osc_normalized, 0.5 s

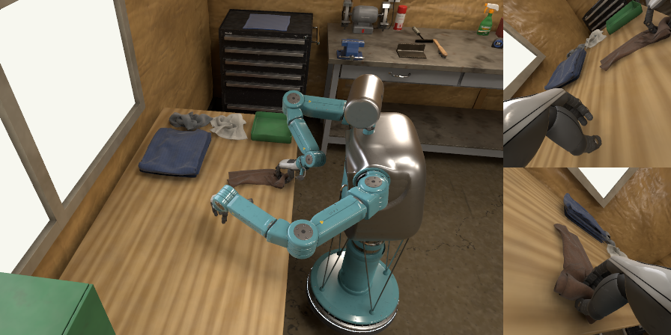R 407 -88 837, 14 -8 -99, 85 -51 16, 19, tips 15 32 123, 21 65 125, 5 67 124. L 619 240 903, 0 0 -100, -57 82 0, 31, tips 15 -24 124, 21 -70 125, 4 -70 125. Base. Camera 355 1212 1979, 12 -76 -64, -99 -16 1

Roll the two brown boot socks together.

[-0.002, -0.004, 0.003, 0.000, 0.000, 0.000, 0.34, 0.002, -0.020, 0.004, 0.004, -0.003, 0.001, -0.002, 0.013, 0.002, 0.000, 0.000, 0.000, 0.000, 0.000, 0.000, 0.35, 0.000, 0.000, 0.000, 0.000, 0.000, 0.000, 0.000, 0.000, 0.000, 0.000, 0.000, 0.000]
